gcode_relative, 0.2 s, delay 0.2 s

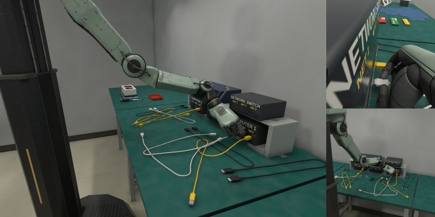R 782 -104 841, 50 3 -86, 2 -100 -2, 0, tips 16 45 126, 24 73 131, 8 55 75, -14 52 67. Base. Camera 392 -838 1211, 6 95 -30, 100 -7 -2

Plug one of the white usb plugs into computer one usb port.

G91 G1 X0.3 Y0.2 Z-1.6 A-0.7 B-0.2 C0.1 S0.0
